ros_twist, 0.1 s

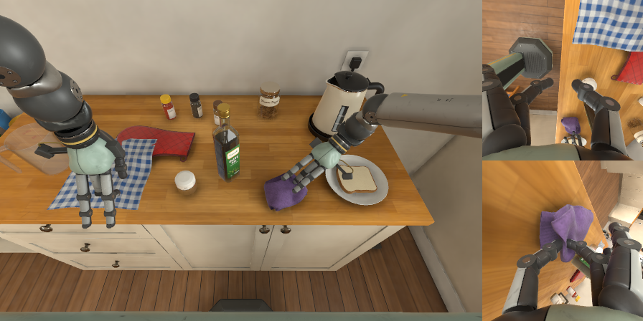R 511 -178 960, -30 63 -71, -57 48 67, 1, tips 0 -8 145, 23 78 145, 0 11 146, -23 78 145. L 400 280 1117, -1 1 -100, 100 0 -1, 29, tips 0 24 145, 23 -102 130, 0 -22 146, -23 -100 131. Base. Head 0 52. Camera 131 0 1546, 61 0 -79, 0 -100 0

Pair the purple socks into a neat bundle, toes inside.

right_twist: {linear: {x: 0.000, y: 0.000, z: 0.000}, angular: {x: 0.00, y: 0.00, z: 0.00}}
right_gripper: {position: 0.000}
right_thumb: {thumb_x: 0.000, thumb_y: -0.028, thumb_z: 0.006}
right_index: {index_x: 0.000, index_y: 0.021, index_z: -0.011}
right_middle: {middle_x: 0.000, middle_y: 0.041, middle_z: 0.017}
right_ring: {ring_x: 0.000, ring_y: 0.021, ring_z: -0.010}
left_twist: {linear: {x: 0.000, y: 0.000, z: 0.000}, angular: {x: 0.00, y: 0.00, z: 0.00}}
left_gripper: {position: 0.029}
left_thumb: {thumb_x: 0.000, thumb_y: 0.000, thumb_z: 0.000}
left_index: {index_x: 0.000, index_y: 0.000, index_z: 0.000}
left_middle: {middle_x: 0.000, middle_y: 0.000, middle_z: 0.000}
left_ring: {ring_x: 0.000, ring_y: 0.000, ring_z: 0.000}
cmd_vel: {linear: {x: 0.000, y: 0.000}, angular: {z: 0.00}}
head: {pan: 0.00, tilt: 0.00}
